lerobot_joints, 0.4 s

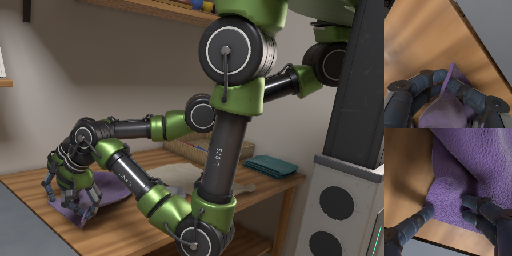R joints -43 55 24 -14 -41 -158, 623 263 19, -2 0 -100, -88 -47 1, 38, tips 0 -28 145, 12 27 146, -12 27 146. L joints 16 -4 124 -4 -91 -147, 445 290 63, 0 -31 -95, 69 68 -22, 0, tips 0 6 142, 12 -9 145, -12 -12 146. Torso joints 588. Base. Camera -288 762 533, 63 -74 -23, -73 -67 13
{"right_j1.pos": -43.0, "right_j2.pos": 55.3, "right_j3.pos": 23.6, "right_j4.pos": -13.7, "right_j5.pos": -41.3, "right_j6.pos": -157.6, "right_grip.pos": 30, "right_thumb_x.pos": 0.0, "right_thumb_y.pos": -27.8, "right_thumb_z.pos": 145.2, "right_index_x.pos": 11.5, "right_index_y.pos": 27.3, "right_index_z.pos": 146.2, "right_middle_x.pos": -11.5, "right_middle_y.pos": 26.8, "right_middle_z.pos": 146.1, "left_j1.pos": 15.6, "left_j2.pos": -4.2, "left_j3.pos": 124.3, "left_j4.pos": -4.5, "left_j5.pos": -91.0, "left_j6.pos": -146.5, "left_grip.pos": 0, "left_thumb_x.pos": 0.0, "left_thumb_y.pos": 5.8, "left_thumb_z.pos": 141.6, "left_index_x.pos": 11.5, "left_index_y.pos": -8.6, "left_index_z.pos": 144.5, "left_middle_x.pos": -11.5, "left_middle_y.pos": -11.9, "left_middle_z.pos": 145.7, "t1.pos": 587.9, "forward.pos": 0.0, "left.pos": 0.0, "turn_left.pos": 0.0}

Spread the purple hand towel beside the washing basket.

{"right_j1.pos": -42.9, "right_j2.pos": 57.6, "right_j3.pos": 18.0, "right_j4.pos": -14.7, "right_j5.pos": -38.1, "right_j6.pos": -156.4, "right_grip.pos": 8, "right_thumb_x.pos": 0.0, "right_thumb_y.pos": -12.5, "right_thumb_z.pos": 141.6, "right_index_x.pos": 11.5, "right_index_y.pos": 14.8, "right_index_z.pos": 144.3, "right_middle_x.pos": -11.5, "right_middle_y.pos": 14.8, "right_middle_z.pos": 144.4, "left_j1.pos": 15.6, "left_j2.pos": -4.1, "left_j3.pos": 124.2, "left_j4.pos": -4.4, "left_j5.pos": -91.0, "left_j6.pos": -146.6, "left_grip.pos": 0, "left_thumb_x.pos": 0.0, "left_thumb_y.pos": -11.0, "left_thumb_z.pos": 132.8, "left_index_x.pos": 11.5, "left_index_y.pos": 6.2, "left_index_z.pos": 137.6, "left_middle_x.pos": -11.5, "left_middle_y.pos": 6.3, "left_middle_z.pos": 137.4, "t1.pos": 587.8, "forward.pos": 0.0, "left.pos": 0.1, "turn_left.pos": 0.0}
